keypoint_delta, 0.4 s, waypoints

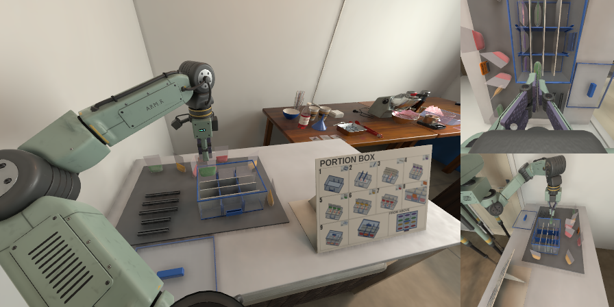R -85 322 418, 0 100 0, 18 0 -98, 2. Base. Camera 542, 0 60 80, 100 0 0

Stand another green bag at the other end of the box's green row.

R502562502493501503495500494 B500500500
